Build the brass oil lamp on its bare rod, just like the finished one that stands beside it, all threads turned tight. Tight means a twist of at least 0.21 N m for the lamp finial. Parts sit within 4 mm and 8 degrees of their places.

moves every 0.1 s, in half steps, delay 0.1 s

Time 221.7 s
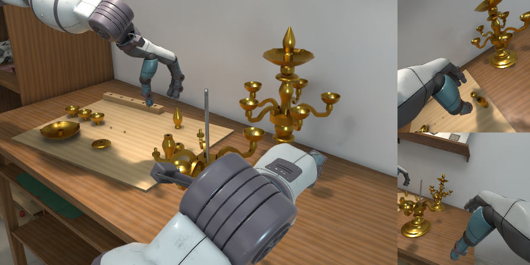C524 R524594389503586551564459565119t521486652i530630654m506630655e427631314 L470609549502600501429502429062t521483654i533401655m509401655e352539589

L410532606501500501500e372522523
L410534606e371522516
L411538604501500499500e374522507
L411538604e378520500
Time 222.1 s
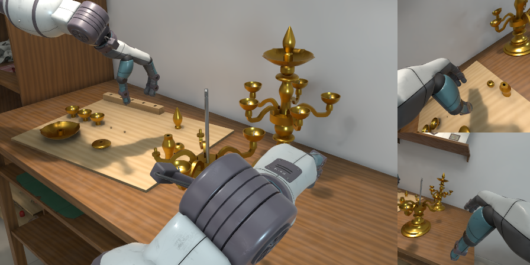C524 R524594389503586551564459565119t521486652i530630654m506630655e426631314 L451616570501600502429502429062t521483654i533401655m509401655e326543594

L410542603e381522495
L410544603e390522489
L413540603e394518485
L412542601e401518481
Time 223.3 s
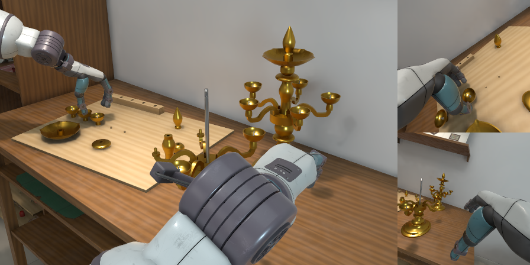C524 R524594389503586551564459565119t521486652i530630654m506630655e426631314 L409644618502600502429503429062t521483654i533401655m509401655e280552588

hold
hold
hold
L501512501t500496500i500503500m500504500
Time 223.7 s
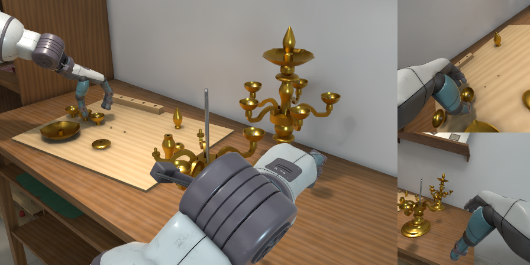C524 R524594389503586551564459565119t521486652i530630654m506630655e426631314 L409645618503600503429504429062t521483654i533401655m509401655e280553588

L503522500499498499500i500501500m500502500
L501528499t500493499i500503500m500504499
L500522500t500499500m500501500
L500514500t500498500i500502500m500502500
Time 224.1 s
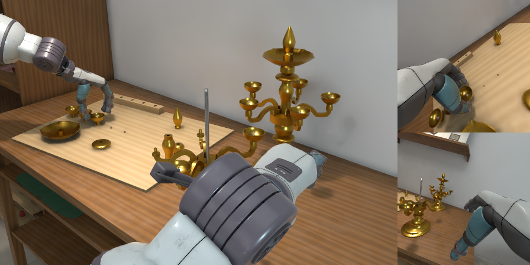C524 R524594389503586551564459565119t521486652i530630654m506630655e426631314 L410649618503600502430503429055t521479654i533403655m509404655e282553589

L500506500501500499500t500502500m500500501
hold
L500500500t500499500i500502500m500502500
Lt500495500i500505500m500506500
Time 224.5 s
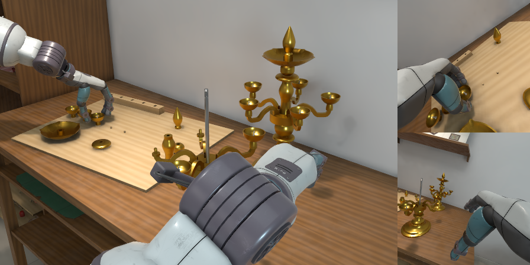C524 R524594389503586551564459565119t521486652i530630654m506630655e426631314 L410651618504600502430504429054t521479653i533404655m509405655e282554589

hold
Lt500495500i500505500m500506500
Lt500501500i500505500m500506500
Lt500501500i500505500m500501499
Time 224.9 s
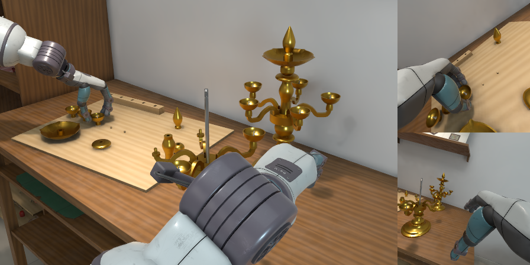C524 R524594389503586551564459565119t521486652i530630654m506630655e426631314 L410650618504600503430504429045t521475653i533409655m509410655e282554589

Lt500497500i500501500m500502499
Lt501491499i500501500m500502499
Lt501487498i500502499m500505499
Lt501488498i500504499
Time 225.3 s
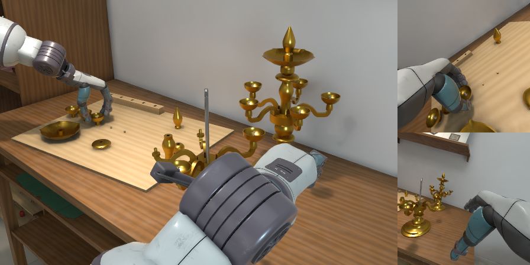C524 R524594389503586551564459565119t521486652i530630654m506630655e426631314 L410650618504600503430504429044t521476654i533411655m509412655e282554589

Lt500488498i500506499m500507498
hold
L500498500
L500488500t501489498i499506499
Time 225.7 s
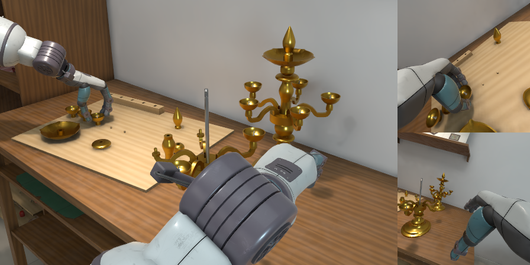C524 R524594389503586551564459565119t521486652i530630654m506630655e426631314 L410651618504600503430504429042t521474653i534411655m509412655e282554589

L500478500
L500468500
L500468500
L500476500
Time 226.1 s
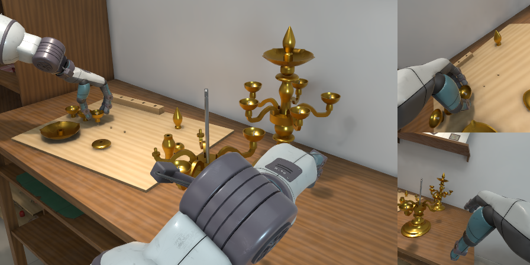C524 R524594389503586551564459565119t521486652i530630654m506630655e426631314 L410647618504600503430504429042t522474653i534411655m509412655e281553588

hold
hold
hold
L501486499
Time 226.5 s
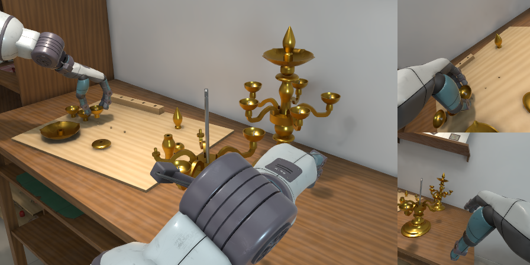C524 R524594389503586551564459565119t521486652i530630654m506630655e426631314 L410644618504600503430504429042t522474653i534411655m509412655e280553588

L504474490
L513466468
L525470440
L539468416e529488511
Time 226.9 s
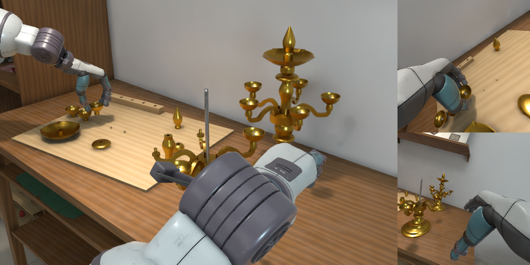C524 R524594389503586551564459565119t521486652i530630654m506630655e426631314 L411639614504600502430504429042t522474653i534411655m509412655e280552588

L546468401
L548466394499500499500
L548468391
L545468393
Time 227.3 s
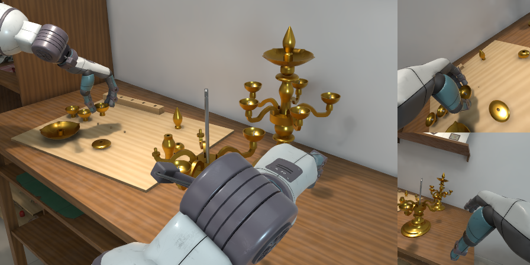C524 R524594389503586551564459565119t521486652i530630654m506630655e427631314 L420633594505600502430505428042t522474653i534411655m509412655e287551590

L548468394500502500500e568490516
L548468394e575488514
L549466392500500497500e583488512
L546466392e592484509
